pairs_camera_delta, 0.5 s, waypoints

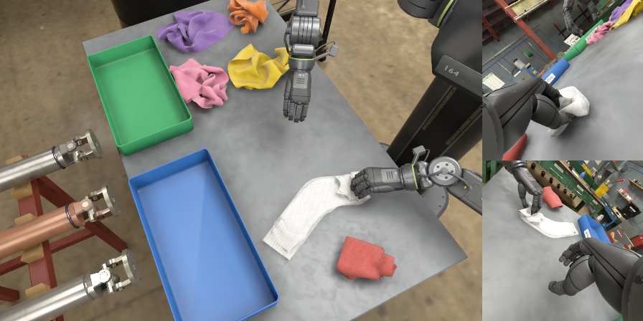R 158 -135 930, 3 48 88, -12 87 -47, 40, tips 13 13 104, 17 66 105, 4 66 106, -10 66 102, -23 68 92. L 303 65 907, -39 42 82, 92 23 31, 6, tips 13 -27 105, 18 -46 106, 3 -45 106, -11 -40 102, -23 -40 92. Base. Camera 1679, -3 -48 -88

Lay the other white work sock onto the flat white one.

R: position x=+0 y=+0 z=+0 | L: position x=-10 y=-13 z=-22 rotation rx=-0.9 ry=+17.5 rz=-11.5 grip=-6 thumb thumb_x=+1 thumb_y=-15 thumb_z=-5 index index_x=+0 index_y=+8 index_z=-4 middle middle_x=+1 middle_y=+4 middle_z=-2 ring ring_x=+1 ring_y=+3 ring_z=-1 little little_x=+0 little_y=+0 little_z=+0 | base forward=+0 left=+0 turn_left=+0.0
